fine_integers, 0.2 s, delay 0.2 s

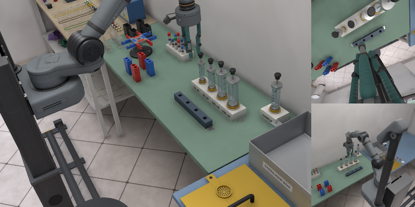R 652 -32 286, 2 -2 -100, 25 -97 3, 39. Base. Camera -45 -1207 1069, 31 74 -60, 87 -47 -13
65236,-3195,28593,30915,3917,214,3923,0,0,0

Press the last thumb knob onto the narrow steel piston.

done
